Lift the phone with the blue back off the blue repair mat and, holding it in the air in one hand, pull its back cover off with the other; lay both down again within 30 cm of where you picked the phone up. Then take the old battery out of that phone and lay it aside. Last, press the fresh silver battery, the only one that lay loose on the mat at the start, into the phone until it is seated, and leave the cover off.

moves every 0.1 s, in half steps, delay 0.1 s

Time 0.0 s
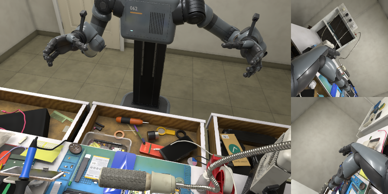C542 R440585397544491410410499456096t517487622i529606624m506607625r482607621e424650516 L581578393413493452452491587096t517513622i529394624m506393625r482393621e626618517

hold
R500504500 L500504500
R500518500e500518500 L500518500e500518500
R500534500e499536498 L500534500e502534499
R500546500e501544502 L500544500e500546500
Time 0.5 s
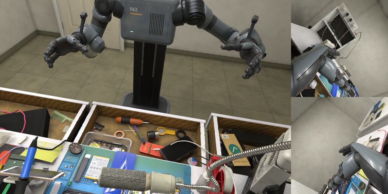C542 R440590397544491410410499456096t517487622i529606624m506607625r482607621e424654516 L581582393413493452452491587096t517513622i529394624m506393625r482393621e626622517

R500552500e506544508 L500552500e494552502
R500550500e506544508 L500550500e496548501
R500540500e500542500 L500540500e500540500
R500538500e499540498 L500538500e502538499
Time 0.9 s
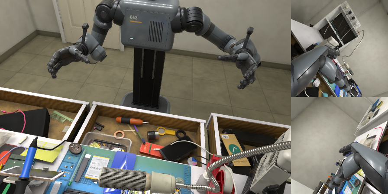C542 R440599397544491410410499456096t517487622i529606624m506607625r482607621e425661517 L581592393413493452452491587096t517513622i529394624m506393625r482393621e625630517

R500540500e500540500 L500542500e500540500
R500538500e499540498 L500538500e500538500
R500526500e491536489 L500526500e507530496
hold
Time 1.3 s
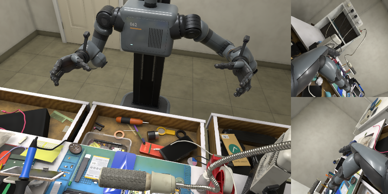C542 R440608397544491410410499456096t517487622i529606624m506607625r482607621e424672516 L581601393413493452452491587096t517513622i529394624m506393625r482393621e625640517

hold
hold
hold
hold
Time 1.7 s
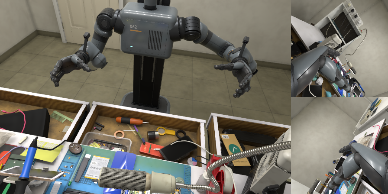C542 R440608397544491410410499456096t517487622i529606624m506607625r482607621e424672515 L581601393413493452452491587096t517513622i529394624m506393625r482393621e626640516

hold
Lr500502501
Lr502525501
Lr505554485
Lr505560459
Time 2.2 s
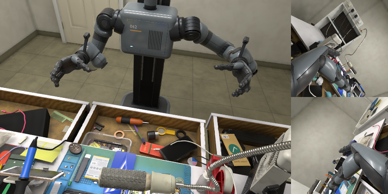C542 R440608397544491410410499456096t517487622i529606624m506607625r482607621e424672516 L581601393413493452452491587096t517513622i529394624m506393625r484420621e626640516

Lr502540447
hold
hold
Lr500500495
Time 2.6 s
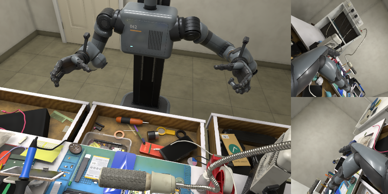C542 R440608397544491410410499456096t517487622i529606624m506607625r482607621e424672516 L581601393413493452452491587096t517513622i529394624m506393625r487460569e626640516

hold
Rm500492500r500498500
Rm500470495r502475501
Rm500447475r505446485
Ri500499500m500448454r505441460
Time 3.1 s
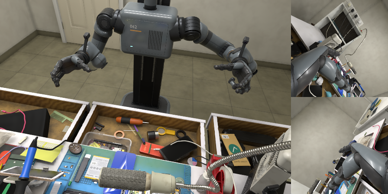C542 R440608397544491410410499456096t517487622i529606624m506596624r483600622e424672516 L581601393413493452452491587096t517513622i529394624m506393625r487460567e626640516

Rm500469457r502461446
Rr501485464
Rr500497486
Rm500499498r500500495
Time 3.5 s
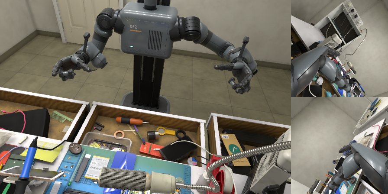C542 R440608397544491410410499456071t517487622i529605624m506545576r487540571e424672516 L581601393413493452452491587096t517513622i529394624m506393625r487460567e626640516

L500500500501500502500t500497501i500503501m500503500
L496502498502502509500t500495501i500504501m500505500
L489502496504504517500m500505500
L485504492508506525500t500497501i500505500m500505500
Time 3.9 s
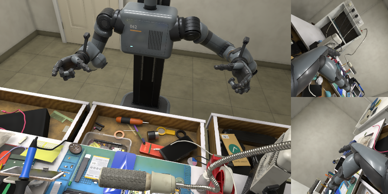C542 R440608397544491410410499456071t517487622i529605624m506544575r487540567e424672516 L581601393413489452454488588095t517509623i529398625m506397625r487460567e625641516

L481506490510508531500t500495501i500502500m500501500
L479506491510508533500t500489502i500505501m500504500r500500498
L479508491511508535500t500496501i500501500m500501500r500500499
L479506491511508535500t500502499m500501500
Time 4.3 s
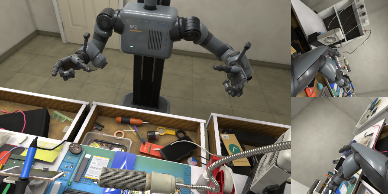C542 R440608397544491410410499456071t517487622i529605624m506544575r487540567e424672516 L577602391415472456464472589084t517501625i528402625m506401625r487460566e624645513

L479506491513508534500r500500501
L478506493513508534500t500503499i500499500
L477508491513508534500
L477506491514508535500
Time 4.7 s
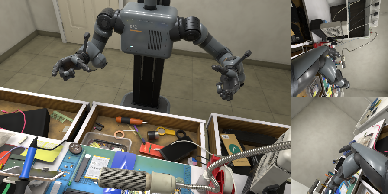C542 R440608397544491410410499456071t517487622i529605624m506544575r487540567e424672515 L572603389422455458479456587087t517505623i528402625m506401625r487460567e622648510

L478506493514506535500
L478506493513506534500
L477506491514508532500
L477508491516510534500
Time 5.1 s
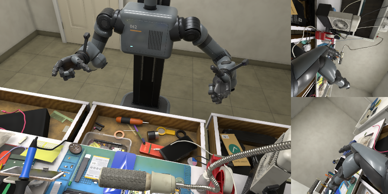C542 R440608397544491410410499456071t517487622i529605624m506544575r487540567e424672516 L567604387433439456497444583088t517506623i528401625m506401625r487460567e621651507

L475508492516508534500
L476506494517508533500
L476506494516508531500
L477506491516508531500
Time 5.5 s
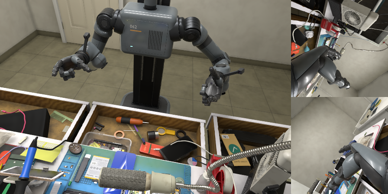C542 R440608397544491410410499456071t517487622i529605624m506544575r487540567e424672516 L563605385447430452518436575088t517506623i528401625m506401625r487460567e619653504

L477506491517508533500
L475506492519508531500
L475508492519508531500
L475506492519510531500
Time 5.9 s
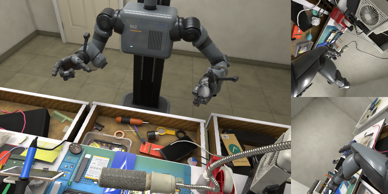C542 R440608397544491410410499456071t517487622i529605624m506544575r487540567e424672516 L558606382462425446538434564088t517506623i528401625m506401625r487460567e619654500

L475506492520510530500
L475506492520510530500
L475506492520508530500
L475506492522508529500
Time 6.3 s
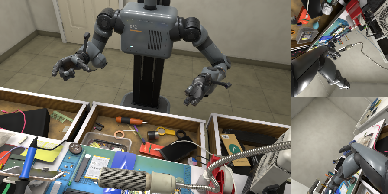C542 R440608397544491410410499456071t517487622i529605624m506544575r487540567e424672516 L553607380474426438556436553088t517506623i528401625m506401625r487460567e619654497

L474508494523510527500
L472508492523510527500
L472508492523510527500
L471508491525510526500
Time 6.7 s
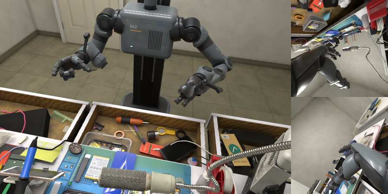C542 R440608397544491410410499456071t517487622i529605624m506544575r487540567e424672516 L548609378485433428572443538088t517506623i528401625m506401625r487460567e619652492

L471508491526510525500
L471508491526510525500e505488469
L471508491528510524500e503488469
L470508489529510522500e506480466
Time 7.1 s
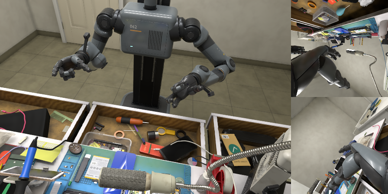C542 R440608397544491410410499456071t517487622i529605624m506544575r487540567e424672515 L542612376492445417585453522088t517505623i528401625m506401625r487460567e620650486

L470510489529510522500e509474464
L468512487530510519500e510470463
L467512486531510518500e510466460
L466512487533510517500e509462458
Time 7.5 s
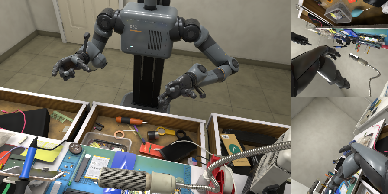C542 R440608397544491410410499456071t517487622i529605624m506544575r487540567e424672516 L534615372493466406594466505088t517505623i528401625m506401625r487460567e622644476

L467514486534510516500e508460457
L467514486534510513500e507454455
R500500500 L466514484535510510500e505448454
L466514484536508509500e501444452
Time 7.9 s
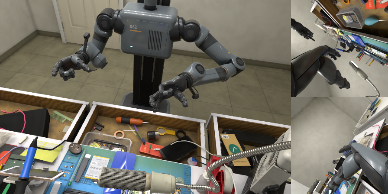C542 R440608397544491410410499456071t517487622i529605624m506544575r487540567e424672515 L527619369488489401597478491088t517505623i528401625m506401625r487460567e623635466

L463516484538508507500e498444452
L463518484538508505500
L465516483538508502500
L465516483538506502500
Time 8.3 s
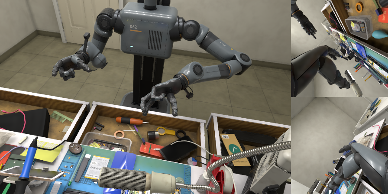C542 R440608397544491410410499456071t517487622i529605624m506544575r487540567e424672516 L519623365483516403597487481088t517505623i528401625m506401625r487460567e621622455

L465518483538504502500
L466520482538502499500
L467518483538502499500
L466516484538500499500e462478456
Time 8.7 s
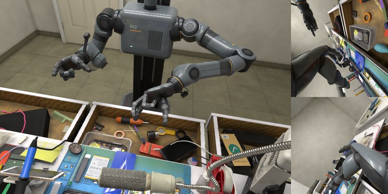C542 R440608397544491410410499456071t517487622i529605624m506544575r487540567e424672516 L512628362481539410597493476088t517505623i528401625m506401625r487460567e617615447

L466518484540498498500
L467518483540498498500
L470518483537496497500
L471518485537496497500
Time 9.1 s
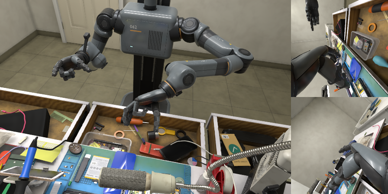C542 R439608397544491410410499456071t517487622i529605624m506544575r487540567e424672515 L504633358483566427597499476088t517505623i528401625m506401625r487460567e606611435

L471516485538494499500
L470516483537492497500
L472522479534494497500
L474538467528496499500
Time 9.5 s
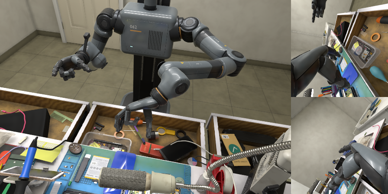C542 R440608397544491410410499456071t517487622i529605624m506544575r487540567e424672515 L497638355487585448598504481088t517505623i528401625m506401625r487460567e593610428

L478552458520496499500
L486552462510496499500
L495538473
L500518487
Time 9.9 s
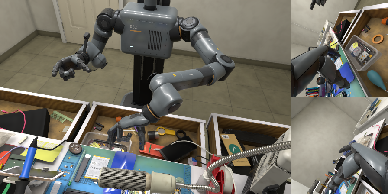C542 R439608397544492410410499456071t517487622i529605624m506544575r487540567e424672515 L494648348488591460599506484088t517505623i528401625m506401625r487460567e583614424

L500504497
hold
hold
L498508488
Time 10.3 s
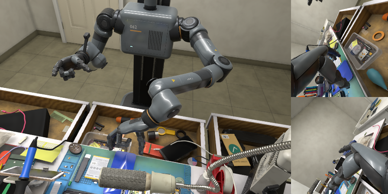C542 R440608397544491410410499456071t517487622i529605624m506544575r487540567e424672515 L493650347488590459599506485088t517505623i528401625m506401625r487460567e583614424

L498516479502502499500
L497520484
L498520491
L500514497
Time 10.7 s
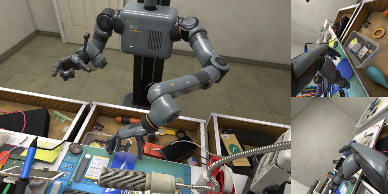C542 R439608397544491410410499456071t517487622i529605624m506544575r487540567e424672515 L493653344488591460598506484088t517505623i528401625m506401625r487460567e579615424

hold
hold
hold
L501504502
L501508502
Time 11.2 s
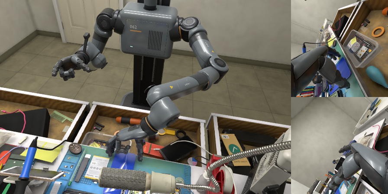C542 R440608397544491410410499456071t517487622i529605624m506544575r487540567e424672515 L493655343488591460598506484088t517505623i528401625m506401625r487460567e579616424

L500510500
L500512500
L498512501
L498510501498500501500
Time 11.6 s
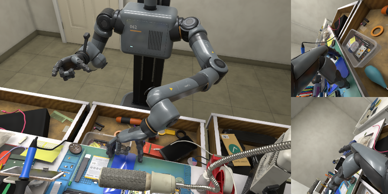C542 R440608397544491410410499456071t517487622i529605624m506544575r487540567e424672515 L493657343488591459599505484088t516506623i528401625m506401625r487460567e579617424

L500500500500500500500
hold
hold
hold
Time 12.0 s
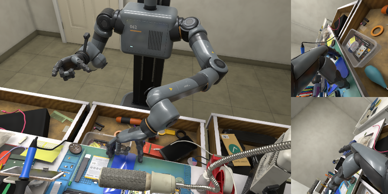C542 R440608397544491410410499456071t517487622i529605624m506544575r487540567e424672515 L493657343488591459599505484088t517506623i528401625m506401625r487460567e579617424

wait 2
Lt500494500i500504500m500505500
hold
L500500500498500501500t500494500i500505500m500505500
Lt501494500i500505500m500505500
Li500505500
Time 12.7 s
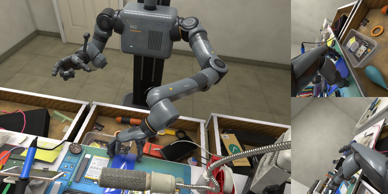C542 R440608397544491410410499456071t517487622i529605624m506544575r487540567e424672515 L493657343488590459599506484079t516501623i528405625m506406625r487460567e579617424

Li500501500m500501500
Lt501493501i500502500m500501500r500500499
Lt501489501i500503501m500503500r500500497
Lt501489501i500504501
Lt501489501i500506501m500505500r500500497
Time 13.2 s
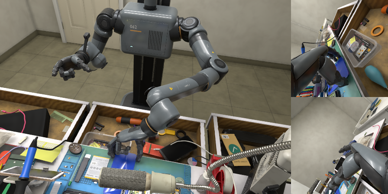C542 R440608397544491410410499456071t517487622i529605624m506544575r487540567e424672515 L493656343488590459599505484071t516496624i528407625m506410625r487460565e579617424

Lt501491500i499507500m500503500r500500497
Lr500500497
L498502504t501494500i500504500m500499500r500500497
L502502514t501496500m500498500r500500497
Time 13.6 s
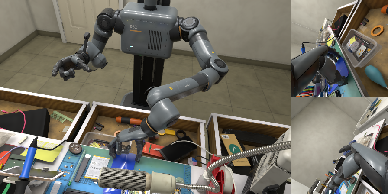C542 R440608397544491410410499456071t517487622i529605624m506544575r487540567e424672515 L493656343488590459599506484068t516496624i528408625m506414625r487460561e580617424

L504502523t501498500i500502500m500497500r500499498
L505502527t502500500i500501500m500496500r500499501
L503502529r500500504
L505502527r500500505
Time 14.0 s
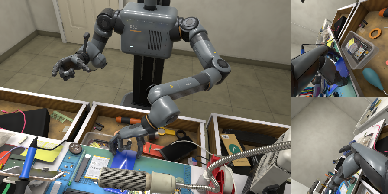C542 R439608397544491410410499456071t517487622i529605624m506544575r487540567e424672515 L494657348488590458599506484072t515497623i528407624m506410625r487459560e585618426

L505502527t503497500i500503500m500501500
L505502527t502495501i499504501m500502500r500500501
L504502526r500500498
L502502524t501496501i500503501
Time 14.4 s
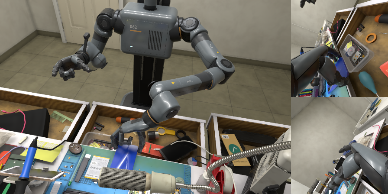C542 R440608397544491410410499456071t517487622i529605624m506544575r487540567e424672515 L495657354488590459599506484071t516497623i528407625m506410625r487459564e589618428

L502502521t501495500i499504500
Lt501491500i499506500m500502500r500499498
Lt501489500i499507500m500503500r500500497
Lt502491500r500500497
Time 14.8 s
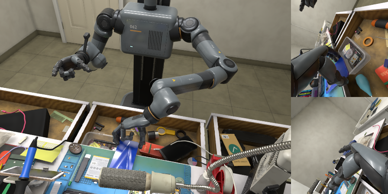C542 R440608397544491410410499456071t517487622i529605624m506544575r487540567e424672515 L495657357488590459599506484069t516495624i528407625m506412625r487459561e591619429

Lt502494500i499505500m500501500r500499497
Lt502496500
Lt501497500i499504500m500499500r500499500
Lt501497500i500503500r500500502
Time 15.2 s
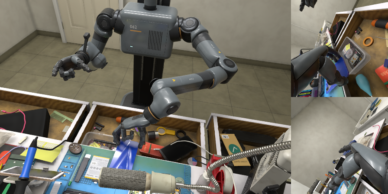C542 R440608397544491410410499456071t517487622i529605624m506544575r487540567e424672515 L495657357488590459599506484069t517495623i528407624m506413625r487458558e591619429

Lt500499500i500501500r500500501
Lt500499500i500499500r500500499
Lt500501500i500499500r500500499
Lt500502500i500498500m500498500
Lt500502500i500498500m500497500
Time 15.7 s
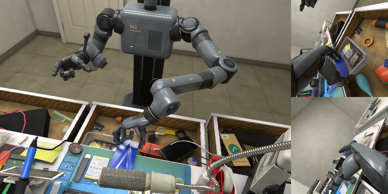C542 R440608397544491410410499456071t517487622i529605624m506544575r487540567e424672515 L495657357488590459599506484071t516497623i528406624m506413625r487458558e591619428

Lt500505500i500496500m500493500
Lt500505500m500489500r500501504
Li500500501r500502506
Lt501502500m500497500r500502506
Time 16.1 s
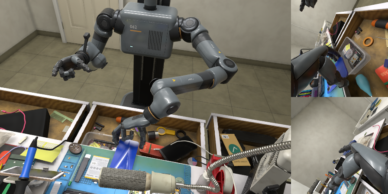C542 R440608397544491410410499456071t517487622i529605624m506544575r487540567e424672515 L495657357488590459599506484082t516502623i528402624m506404625r487459560e591619428

Lr500501505
L500498497504498499500i500501500r500500503
L499500493512498498500
L497500487520496496500
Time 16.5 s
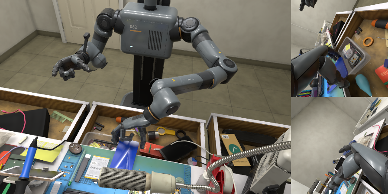C542 R440608397544491410410499456071t517487622i529605624m506544575r487540567e424672515 L495657357489591461599506485083t517503623i528404625m506403625r487460566e590618428

L497500484526494494500
L496500483526494494500
L497500484526494494500
L498500488520494496500
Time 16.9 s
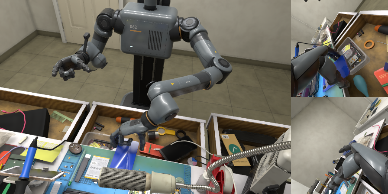C542 R440608397544491410410499456071t517487622i529605624m506544575r487540567e424672515 L495658354494597479599504489083t517503623i528404625m506403625r487460566e580616424

L498500491514496498500
L500500494509498498500
hold
hold
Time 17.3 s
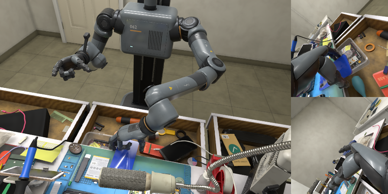C542 R440608397544491410410499456071t517487622i529605624m506544575r487540567e424672515 L494658353495599488600504492083t517503623i528404625m506403625r487460566e576615423

L497500500498502501500t500498500i500501500
L496502498498504501500t500495501m500502500
L496502498497504500500t500491501i500503500m500504500r500500498
Lt500486501i500506501m500507500r500500497
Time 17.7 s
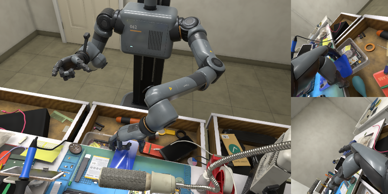C542 R440608397544491410410499456071t517487622i529605624m506544575r487540567e424672515 L494658353495599487599504490079t517500624i528405625m506404625r487460566e575615423

L500500500500500500500t500487501i500506501m500507500
Lt500488500i500506501m500507500r500500497
Lm500507500r500500497
hold
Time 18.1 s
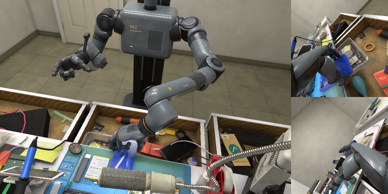C542 R440608397544491410410499456071t517487622i529605624m506544575r487540567e424672515 L494658353495599487599504490073t517496624i528407625m506406625r487460563e575615423

Lr500500497
hold
hold
Lr500499498
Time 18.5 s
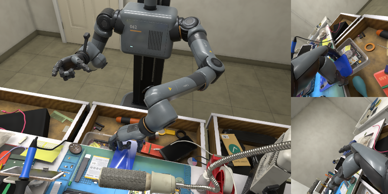C542 R440608397544491410410499456071t517487622i529605624m506544575r487540567e424672515 L494658353495599487599504490073t517496624i528407625m506406625r487459558e575615423

hold
L503500503504500499500
L504500507510500497500r500499499
L502502509517500496500
L501502510523500493500
L499502508522500495500
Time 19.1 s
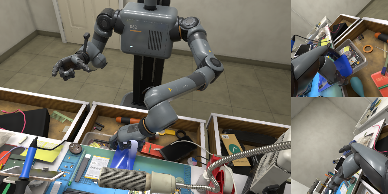C542 R440608397544491410410499456071t517487622i529605624m506544575r487540567e424672515 L494658354497600497599503490073t516496624i528407625m506406625r487458557e570614422

hold
L500500503503502497500
Lt502488500r500499499
hold
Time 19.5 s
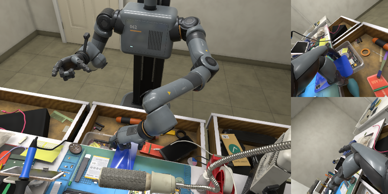C542 R440608397544491410410499456071t517487622i529605624m506544575r487540567e424672515 L494658355499600504599502490073t516496624i528408625m506406624r487458557e567613421

hold
Lt501480500i499509500m500510500r500500501
Lt502472498i499513500m500514499
Lt502471498i499514500
Lt502470497i499515500m500515499
Lr500500499
